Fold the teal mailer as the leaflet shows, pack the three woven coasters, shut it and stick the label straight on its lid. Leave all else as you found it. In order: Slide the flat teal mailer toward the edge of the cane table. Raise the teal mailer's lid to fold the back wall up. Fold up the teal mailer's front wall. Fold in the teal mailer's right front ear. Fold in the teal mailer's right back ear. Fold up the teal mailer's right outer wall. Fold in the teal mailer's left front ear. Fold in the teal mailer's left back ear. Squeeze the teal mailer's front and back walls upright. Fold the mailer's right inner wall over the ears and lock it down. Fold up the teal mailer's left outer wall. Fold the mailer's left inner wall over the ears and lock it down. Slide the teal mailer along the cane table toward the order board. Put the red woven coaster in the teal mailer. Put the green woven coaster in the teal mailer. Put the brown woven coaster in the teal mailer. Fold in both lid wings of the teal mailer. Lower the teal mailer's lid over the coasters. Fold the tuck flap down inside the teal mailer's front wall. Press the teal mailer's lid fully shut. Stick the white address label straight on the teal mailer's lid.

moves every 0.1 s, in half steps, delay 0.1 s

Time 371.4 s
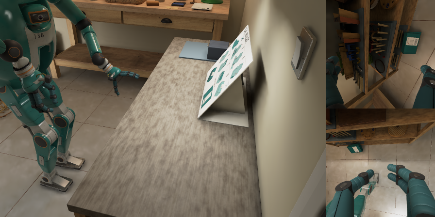C534 R397634447529595511482517403030t500476645i512523647m488524647e333530409 L453687581572569491432573510126t500594633i512407634m488407634e380615647

hold
L503498499
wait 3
R500504500 L497502501
R499510502e499514497 L496510500e489512499
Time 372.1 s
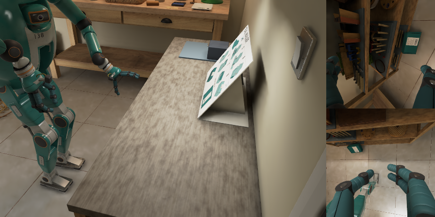C534 R397634447529595511481517403030t500476645i512523647m488524647e333530409 L454687581572569491432573510126t500594633i512407634m488407634e380615647

R497518501501500503500e497526494 L493520501501500503500e481526497
R496526498e496536491 L493528501e479538498
R498528499e494540490 L496530500e482542500
R500534500500500500500e494544490 L497534501500500500500e484548500
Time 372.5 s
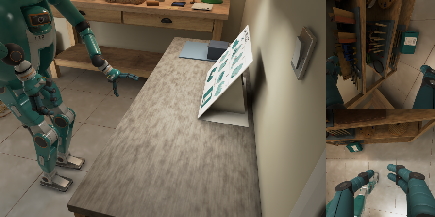C534 R396638447527596511481517403030t500476645i512523647m488524647e333534408 L452691581571570491431571510126t500594633i512407634m488407634e377620646

R500538500e493550492 L500536500e484554500
R500542500e495552493 L502542501e485558499
R500546500e498552495 L503546499e484558496
R500550500e502550496 L501548498e482558491
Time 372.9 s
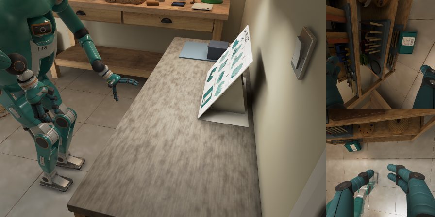C534 R396647447527596511481517403030t500476645i512523647m488524647e333545406 L452701581570570491430571511126t500594633i512407634m488407634e373631646

R501546498e502546496 L501546498e483556493
R501538498e496542498 L503538499e488552496
R500540500e498542499 L503538499e490550497
R500542500e501542498 L503540499e490548497
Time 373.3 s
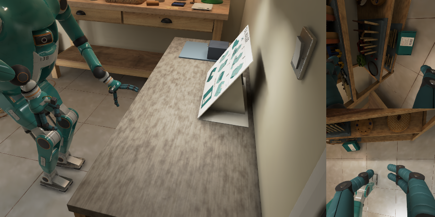C534 R396657447527596512481517403030t500476645i512523647m488524647e333555405 L452711581571570491431571510126t500594633i512407634m488407634e370643644

R502538501e500540500 L501538498e490546497
R500538500e500538500 L502536501e490546497
R500540500e500538500 L502540501e489546494
R502538501e502536501 L503538499e491546495
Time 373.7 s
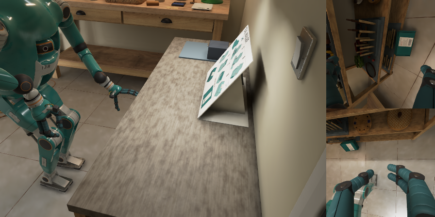C534 R396666447527596511481517403030t500476645i512523647m488524647e333564405 L452719581571570491431571510126t500594633i512407634m488407634e368653644

R500540500e503538499 L501540498e491546495
R500540500498500499500e502538501 L502540501e491544495
R501542498e504538500 L500542500e490544493
R501542498e504536500 L501540498e490542493
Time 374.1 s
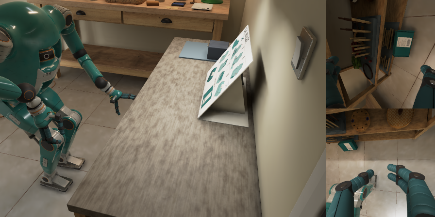C534 R396675447528595511481517403030t500476645i512523647m488524647e334574405 L452729581571570491431571510126t500594633i512407634m488407634e366666642

R500540500e504536500 L501540498e490542493
R500538500e503534499 L502538501e491542495
R500540500e504536500 L502538501501500498500e491542495
R500546500e507540499 L500544500e490542493
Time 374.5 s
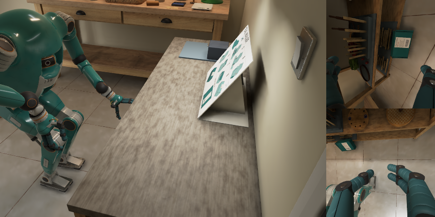C534 R397683447528595511481517403030t500476645i512523647m488524647e334580405 L453736581571570491431572510126t500594633i512407634m488407634e364672641

R499548502501500503500e510542498 L501544498e490542493
R497548501502500505500e510542498 L500540500e492542494
R496548500e510542498 L500538500e493542496
R496552500501500503500e511544497 L500542500e492542494
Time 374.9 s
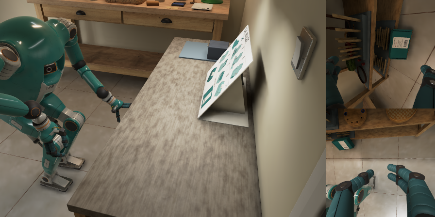C534 R396693447526596512481517403030t500476645i512523647m488524647e336589404 L453745581571569491431572511126t500594633i512407634m488407634e363682639

R495554502502500505500e513544498 L501542498e490542493
R497556501502500505500e515548497 L500544500e490544493
R495554502502500505500e513546498 L500542500e491544495
R497554501502498505500e513548498 L500542500e491544495
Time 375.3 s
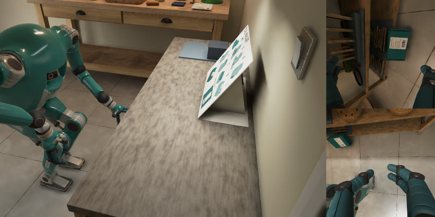C534 R395705447522597512480517403030t500476645i512523647m488524647e339598404 L453754581572569491431572511126t500594633i512407634m488407634e361691638

R497556501e514548496 L500542500e492544494
R497556501500500504500e515548497 L500544500e492544494
R496560503502500505500e518552496 L500546500e490546493
R495558502502500505500e515552497 L500542500e490546493
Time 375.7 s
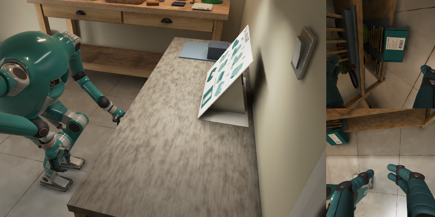C534 R394716447519597513480517403030t500476645i512523647m488524647e342609403 L453764581571569491431572511126t500594633i512407634m488407634e360700637

R497556501502500505500e515550497 L501540498e490544493
R497556501502500505500e516550495 L501540498e491544491
R497558501502500505500e516550495 L502542501e490544493
R497556501502500505500e515550497 L502540501e490544493
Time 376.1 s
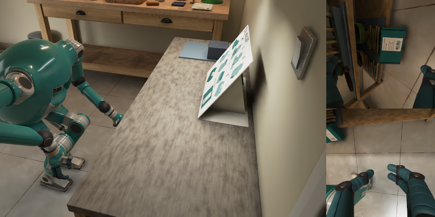C534 R393729448515598515480517404030t500476645i512523647m488524647e346620402 L453773581571569491431572510126t500594633i512407634m488407634e358710635

R498556499500500504500e515550497 L500540500498500499500e489544492
R498556499500500504500e515550497 L500538500e488544489
R499550502502500505500e515546497 L500536500e488544489
R500542500e510538498 L503530499e491542491
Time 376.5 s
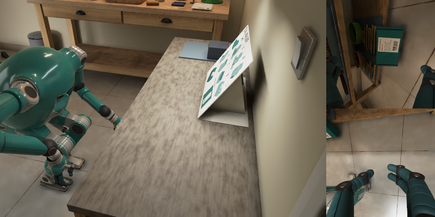C534 R393743448511598515479517404030t500476645i512523647m488524647e350633401 L453782581572569491432572510126t500594633i512407634m488407634e355722632

R498534499501502503500e507532499 L501526498e491536491
R500524500e504524500 L501518498e488526489
R500516500 L500512500e487516486
L500506500e489508487
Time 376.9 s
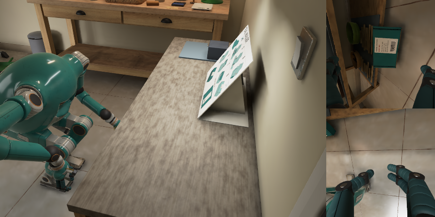C534 R393748448510598516478518404030t500476645i512523647m488524647e350637401 L454787581572569491432572510126t500594633i512407634m488407634e354727631

hold
hold
hold
hold
hold
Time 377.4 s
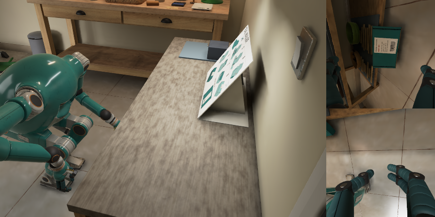C534 R393749448510598516478518404030t500476645i512523647m488524647e351638401 L454787581572569491432572510126t500594633i512407634m488407634e352728629

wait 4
L520528501t500495504i500505504m500504503
L538556500
L547566500498500499500i500504503
L545566501t500499501i500502501m500503502
